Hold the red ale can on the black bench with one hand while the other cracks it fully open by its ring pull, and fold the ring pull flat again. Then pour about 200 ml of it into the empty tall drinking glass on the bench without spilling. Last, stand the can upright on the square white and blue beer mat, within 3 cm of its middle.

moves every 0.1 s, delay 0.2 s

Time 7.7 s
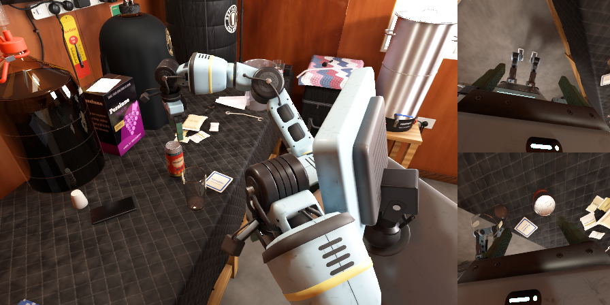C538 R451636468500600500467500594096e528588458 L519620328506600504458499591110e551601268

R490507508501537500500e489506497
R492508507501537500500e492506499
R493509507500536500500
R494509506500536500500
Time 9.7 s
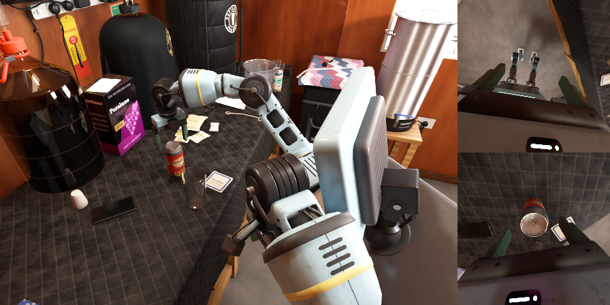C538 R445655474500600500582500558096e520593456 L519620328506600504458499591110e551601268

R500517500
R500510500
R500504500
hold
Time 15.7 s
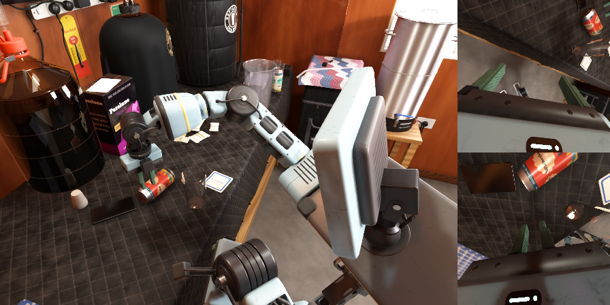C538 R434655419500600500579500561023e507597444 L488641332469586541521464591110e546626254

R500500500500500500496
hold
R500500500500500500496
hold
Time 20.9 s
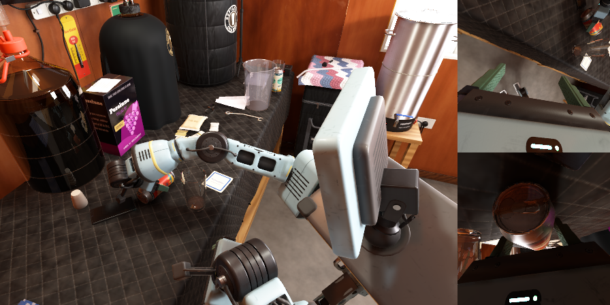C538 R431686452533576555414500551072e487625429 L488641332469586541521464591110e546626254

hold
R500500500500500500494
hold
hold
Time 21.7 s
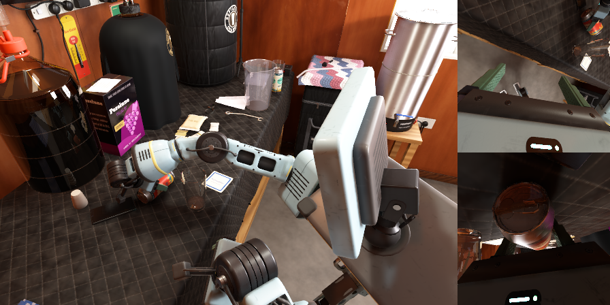C538 R431686452533576555414500551065e487625429 L488641332469586541521464591110e546626254

R499470497498500502500
R495470491494500505500
R491473484490500508500
R491476478487501510500
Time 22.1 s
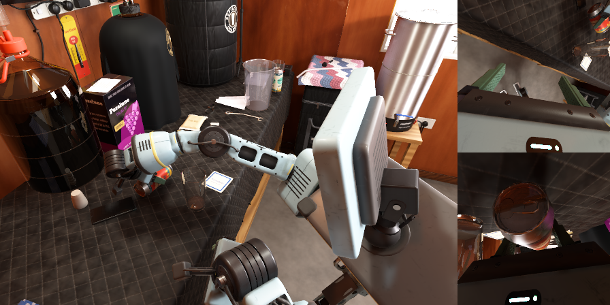C538 R430675451531579553414499551065e488620429 L488641332469586541521464591110e546626254

R493479474486501510500
R495480470485501511500
R496482467485501511500
R498483464485501511500
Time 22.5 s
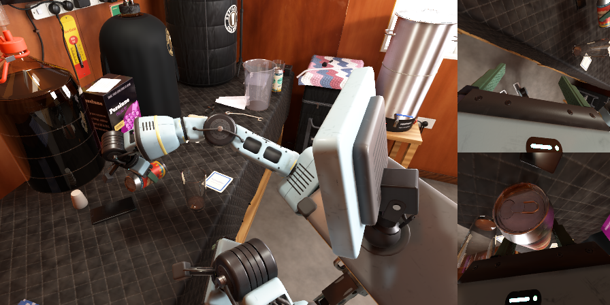C538 R426666441519591536415497552065e492613432 L488641332469586541521464591110e546626254

R501484462485500510500e513489517
R503486460485500510500
R504488459485501510500
R506489457485501510500
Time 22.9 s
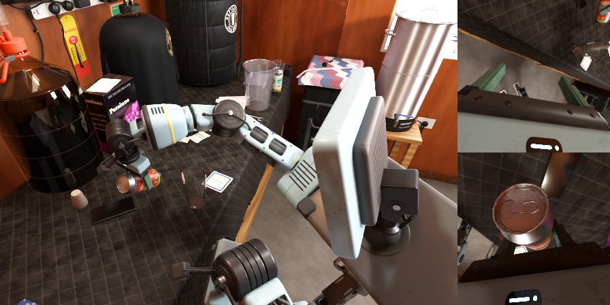C538 R426659425503599514416495554065e497606438 L488641332469586541521464591110e546626254

R508491456485501510500
R509493455485501510500
R510494455484501509500
R511496456484500509500
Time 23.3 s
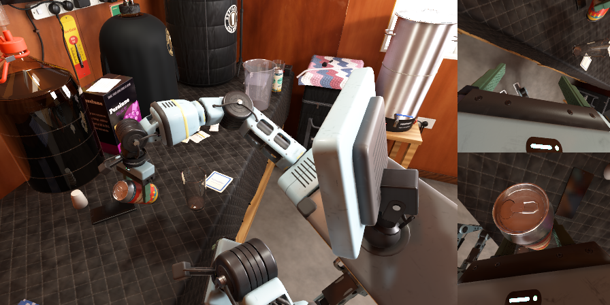C538 R428655406488599492418494556065e503603445 L488641332469586541521464591110e546626254

R512498457484500510500
R514501458484501510500e506507516
R515503459485501509500e504509514
R515505460484500509500e504508512
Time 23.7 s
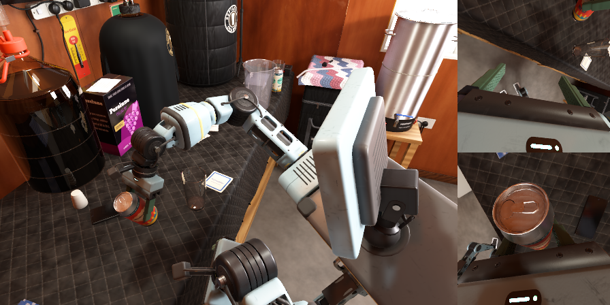C538 R433654387473591470419496558065e507603452 L488641332469586541521464591110e546626254

R515507463484500509500e504506510
R516510465484500509500e503505508
R518513467485500509500e501503503
R520517470488500507500e500497497
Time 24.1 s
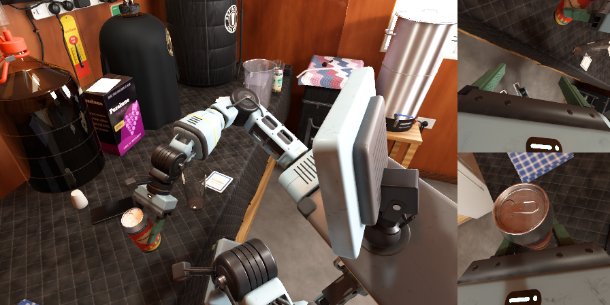C538 R439657370461578450420498560065e509606457 L488641332469586541521464591110e546626254

R520520475492500504500e498493492
R516518482496500502500e496494490
R511514489e496497492
R506507496e498499496
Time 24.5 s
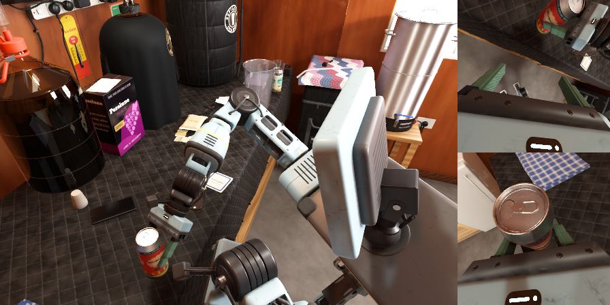C538 R447664358454565439420500560065e509605456 L488641332469586541521464591110e546626254

hold
hold
R500500500
hold
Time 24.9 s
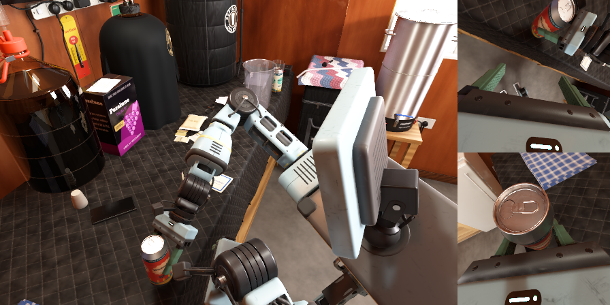C538 R449667356454565439420500560065e508604454 L488641332469586541521464591110e546626254

hold
R500506500
R500514500
R500516500
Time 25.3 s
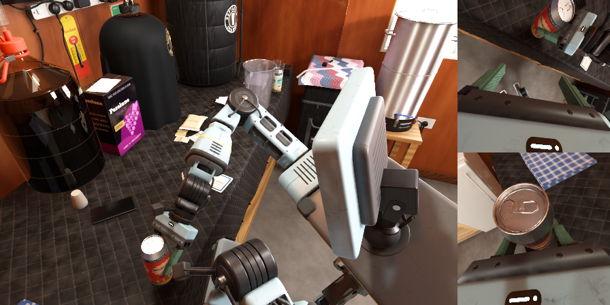C538 R449667356454565439420500560065e508604454 L488641332469586541521464591110e546626254

R501513500499499500500
R501510500
R500508501500500500500
R500504500
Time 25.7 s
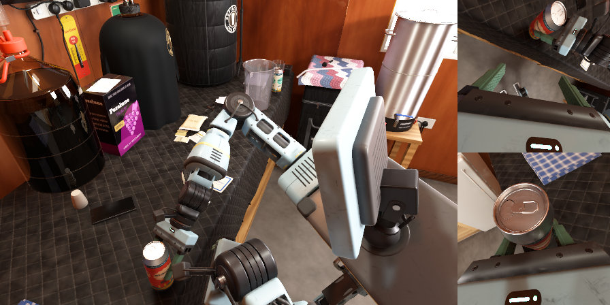C538 R449674356454564439420500560065e505608454 L488641332469586541521464591110e546626254

hold
hold
hold
R500502501
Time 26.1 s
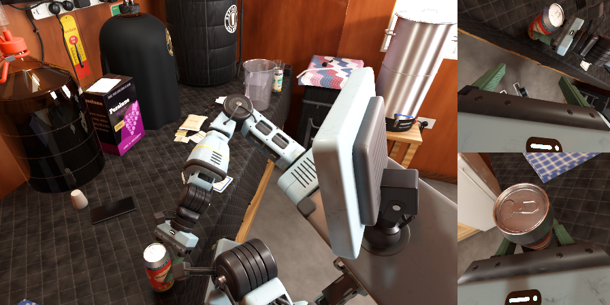C538 R449676356454565439420500560065e504610454 L488641332469586541521464591110e546626254

R500503500
R500502500
hold
hold
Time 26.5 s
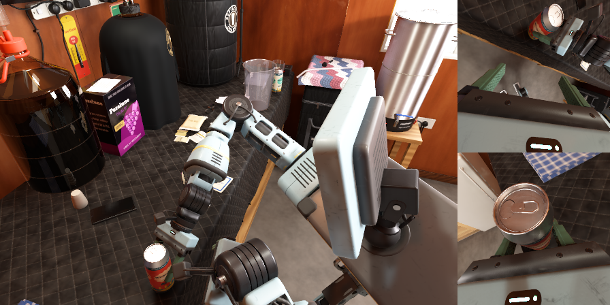C538 R449676356454564439420499560065e504610454 L488641332469586541521464591110e546626254

R500502500500500499533
R500501500
R500499500
L500500500
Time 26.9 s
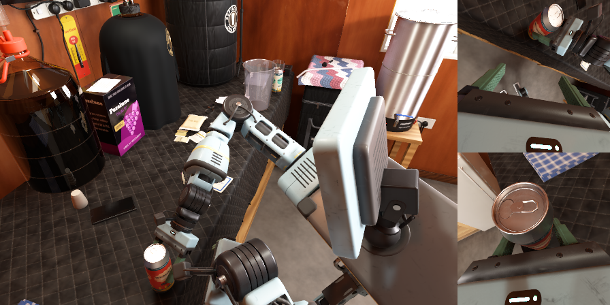C538 R449676356454565439420500560079e504610454 L488641332469586541521464591110e546626254

hold
hold
R502492503
R505482506
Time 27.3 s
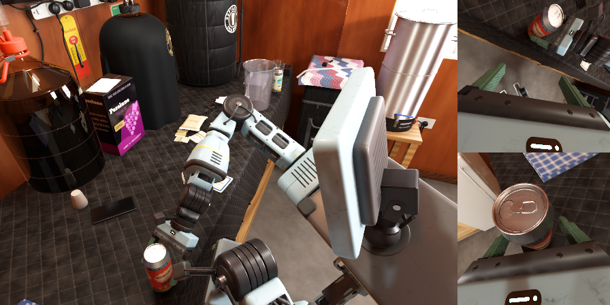C538 R449676356454565439420500560098e504610454 L488641332469586541521464591110e546626254

R507471509500501499500
R507465511500504495500 L500500500500501501500
R505470510500510487500 L495504501501503504500
R504481507500516480500 L490509502503505508500
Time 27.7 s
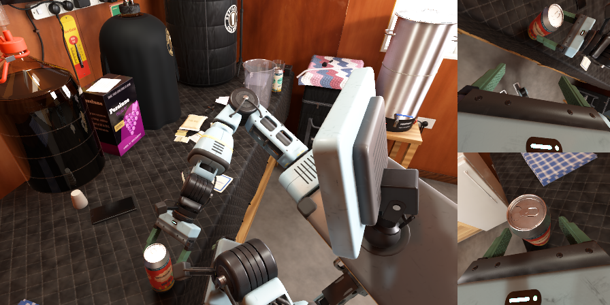C538 R451667359455565439421501561098e509606456 L488641332469586541521464591110e546626254

R503486504500520477500 L485513503504508511500
R502486503500521477500 L483514504504509514500
R502487503501522479500 L482514505503509515500
R501488503502523480500 L483514506503509515500
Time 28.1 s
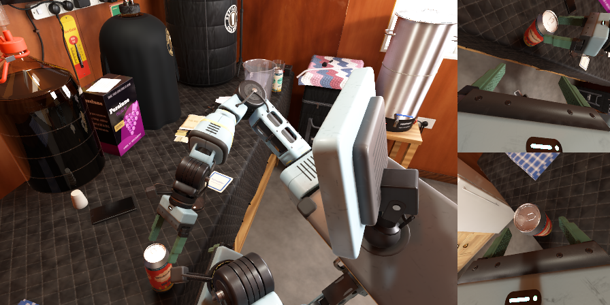C538 R453658362462577449442523578098e513599455 L483645333462580547534464587110e546631252

R500489502503523480500 L483514507503509515500
R500490501503524481500e493493481 L483514508503509516500
R499490500504525482500e487502484 L483513510503508517500
R498492500505525484500e484506483 L483513511503507517500
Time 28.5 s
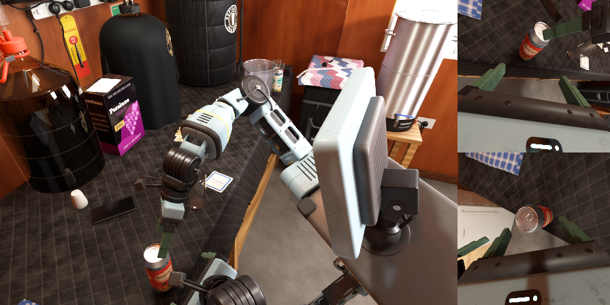C538 R454652363472588463480533592098e513592447 L476651336453568556553471580110e546642250

R498493499506525485500e483506481 L483512512502506516500
R498494498506526486500e483507479 L484512512502506517500
R497496497507527487500e482509476 L484511513502506517500
R496498496508527488500e481511474 L484511513501505516500
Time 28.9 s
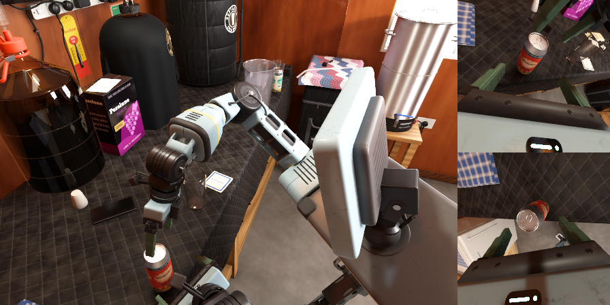C538 R453649363483596478524526594098e507593440 L468657341444553564567484572110e546652250

R495498495508526489500e483509473 L486509513501503513500
R495500494508524491500e485509473 L489509512501502509500
R495501494507519494500e488509476 L494506507
R495502494505513496500e488513483 L497501502500500502500
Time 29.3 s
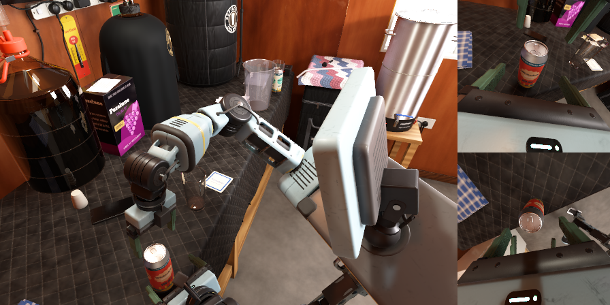C538 R452647361495600494562508578098e500597429 L462662346438539568574498567110e546660254

R497501496502506498500e491512492
hold
R500500500500500500500
R500500500
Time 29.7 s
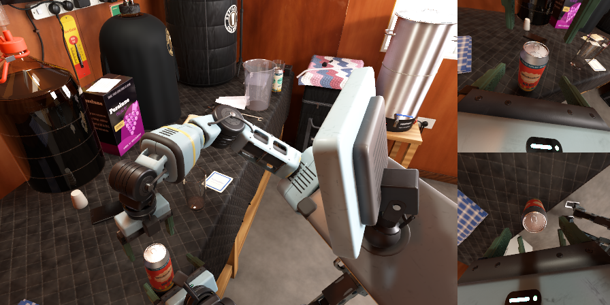C538 R450648359500600500574500567098e495602421 L460662348438537569574501567110e545661255

R500501500500500500494 L500501501
R501501500 L495503505
R501502499500500500494 L490506510
R501502499 L483509517
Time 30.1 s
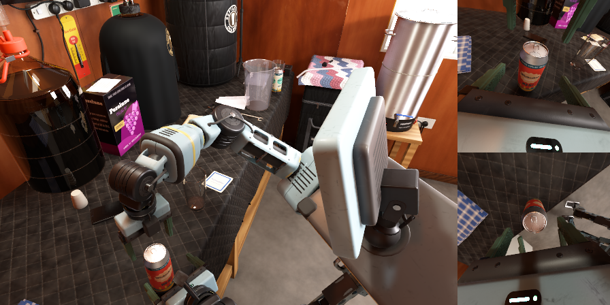C538 R450648359500600500574500567092e495602421 L460663348438537569574501567110e545661255

R502503499500500500494 L478512522
R502502499 L479511522
R501502499500500500494 L482508519
R501502499 L486505515e493496520
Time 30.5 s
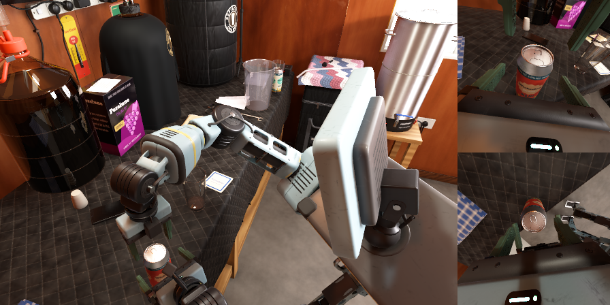C538 R451649358500600500574500567079e495602421 L452667356438537569574500567110e541662264

R502502499500500500494 L488504512
R502502499 L490502511
R501502499500500500494 L492503510
R501501499 L495501505
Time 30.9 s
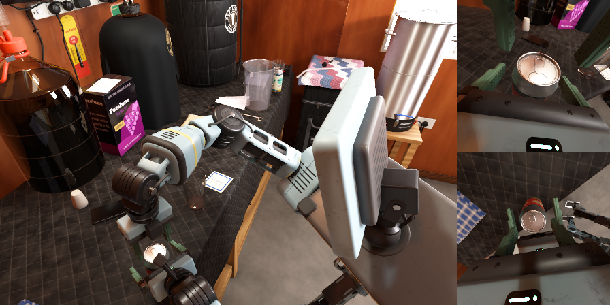C538 R452650358500600500574500567067e495603422 L446669362438537569574501567110e538661274

R500500499500500500494 L498500501
hold
R500500500500500500494
hold
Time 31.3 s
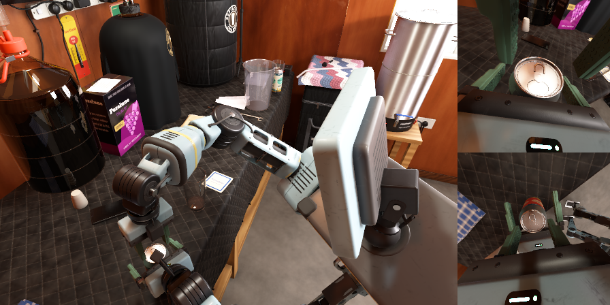C538 R452650358500600500574500567055e495603421 L445669364438537569574501567110e537661277

R500500500500500500494 L500500500500500499494
R500500500
R500500500500500500494 L500500500500500500494
hold
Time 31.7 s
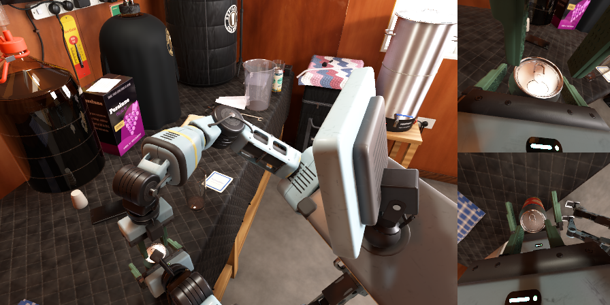C538 R452650358500600500574500567043e495603421 L445669364438538569574500567104e537661278

R500500500500500500494 L500501500500500500494
hold
R500500500500500500494 L500500500500500500494
hold
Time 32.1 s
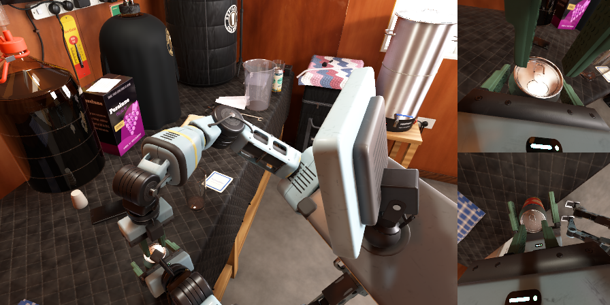C538 R452650358500600500574500567032e495603421 L445669364438538569574500567092e537661278

R500500500500500500494 L500500500500500500494
hold
L500500500500500500494
hold
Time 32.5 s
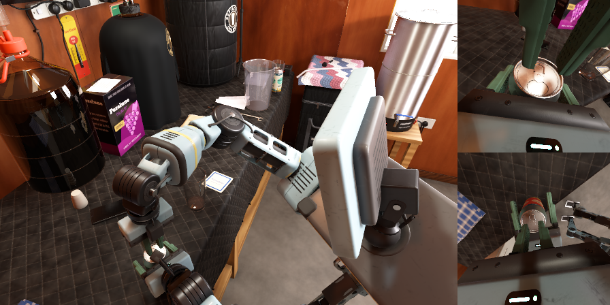C538 R452650358500600500574500567020e495603421 L445669364438538569574500567080e537661278

L500500500500500500494
hold
L500500500500500500494
hold
